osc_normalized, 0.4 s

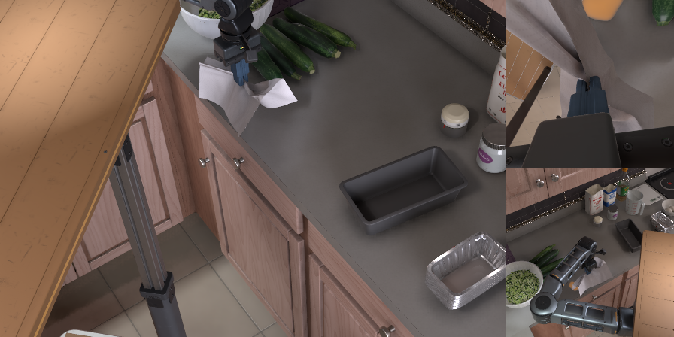R 614 -313 138, 0 0 -100, 71 -71 0, 3. Camera -690 -710 1370, 63 19 -75, 21 -98 -7

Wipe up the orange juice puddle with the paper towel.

[-0.005, -0.009, -0.003, 0.000, 0.000, 0.000, 0.89]
